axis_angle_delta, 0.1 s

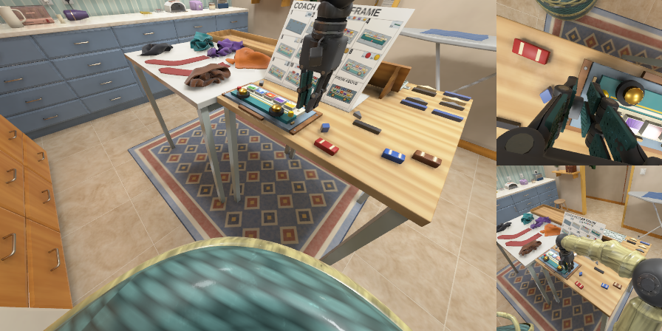R 582 44 912, 0 -1 -100, 39 92 -1, 17. Base. Camera 110 30 1135, 62 25 -74, 38 -92 0

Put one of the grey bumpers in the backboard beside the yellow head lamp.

position: -1.8 3.4 -1.4; rotation: 0.32 0.10 -0.94 1.6; gripper: 0.0
base: 0.0 0.0 0.0
